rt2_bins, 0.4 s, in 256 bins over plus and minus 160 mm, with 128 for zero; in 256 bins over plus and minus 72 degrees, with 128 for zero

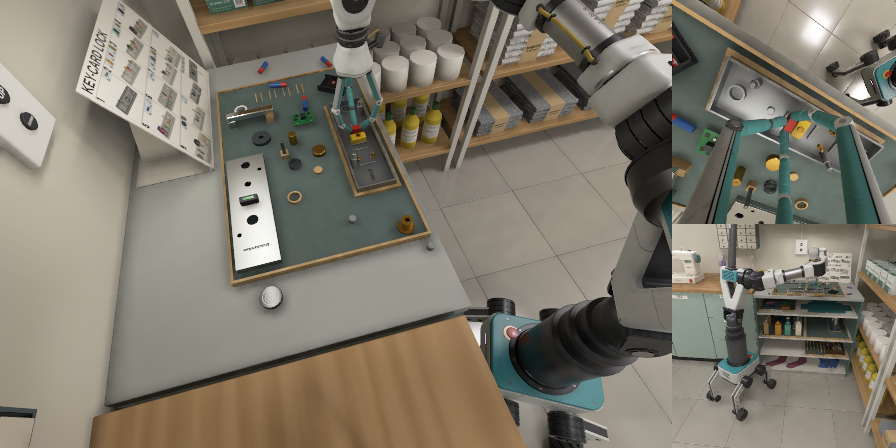R 623 -320 906, -1 2 -100, -46 89 2, 12, tips 0 -1 199, 15 9 199, -15 10 199. Base. Camera 476 307 1466, 19 -50 -84, -97 -24 -7

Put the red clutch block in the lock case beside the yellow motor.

0 130 127 126 130 129 126 255 128 128 128 128 128 128 128 128 128 128 128 128
